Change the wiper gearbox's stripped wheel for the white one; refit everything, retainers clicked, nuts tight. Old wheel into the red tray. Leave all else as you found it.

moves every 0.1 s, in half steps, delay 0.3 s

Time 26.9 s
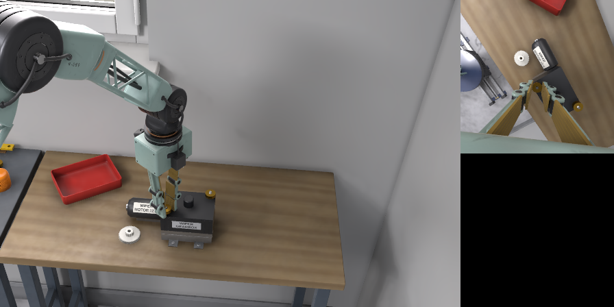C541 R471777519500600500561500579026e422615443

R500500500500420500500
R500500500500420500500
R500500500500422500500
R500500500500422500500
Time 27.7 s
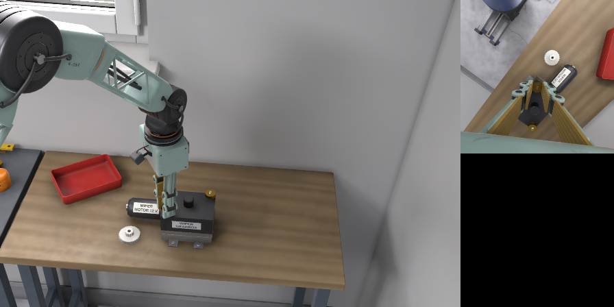C541 R471777519500600500447500585026e422615443

hold
hold
hold
hold
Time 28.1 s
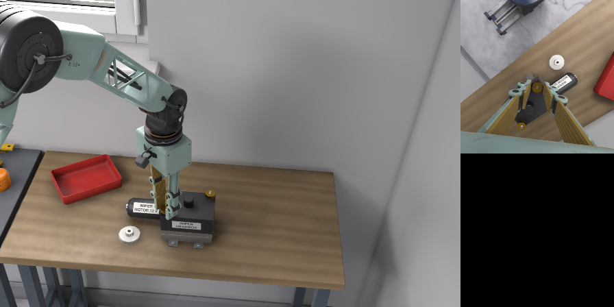C541 R471777519500600500433500574036e422615443

R500500500500534500500
R500500500500568500500
R500500500500578500500
R500500500500578500500
R500500500500580500500
R500500500500580500500
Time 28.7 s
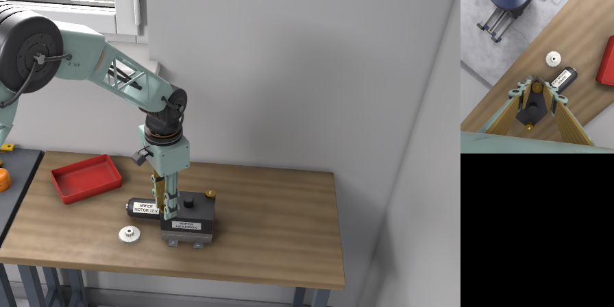C541 R471777519500600500447500585036e422615443

R500500500500580500500
R500500500500580500500
R500500500500578500500
R500500500500578500500
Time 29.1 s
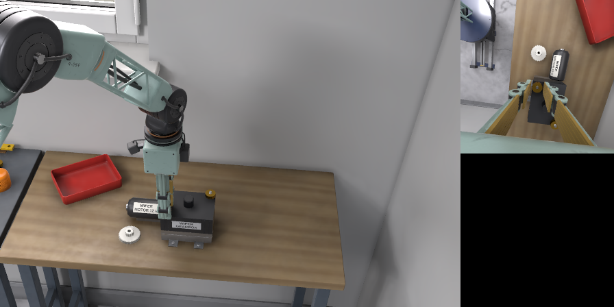C541 R471777519500600500513500599036e422615443

R500500500500580500500
R500500500500580500500
R500500500500578500500
R500500500500578500500
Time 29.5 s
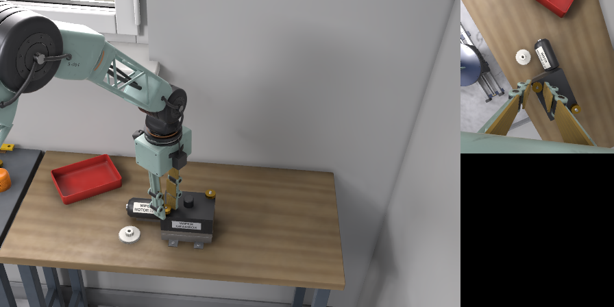C541 R471777519500600500567500574036e422615443

R500500500500580500500
R500500500500580500500
R500500500500578500500
R500500500501578502500
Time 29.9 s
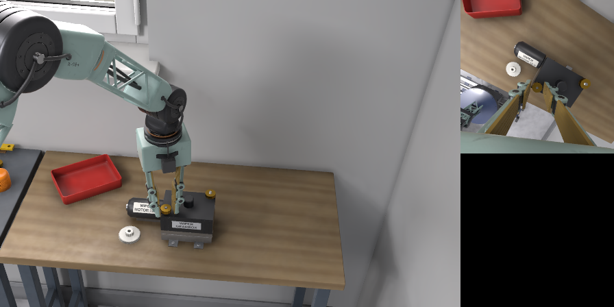C541 R471777519500600500597500522036e422615443

R500500500501580502500
R500500500500580500500
R500500500500578500500
R500500500500580500500
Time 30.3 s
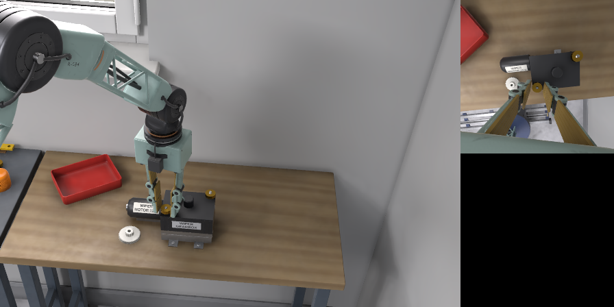C541 R471777519500600500593500463036e422615443

R500500500500580500500
R500500500500580500500
R500500500500578500500
R500500500500578500500
